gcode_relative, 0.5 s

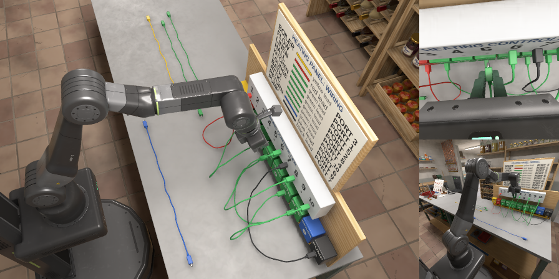R 720 -140 225, 40 0 -92, -1 -100 0, 13. Base. Camera 377 -622 1178, 18 49 -85, 94 -35 0

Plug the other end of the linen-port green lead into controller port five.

G91 G1 X20.2 Y-0.1 Z0.2 A0.0 B0.0 C0.0 S0.0
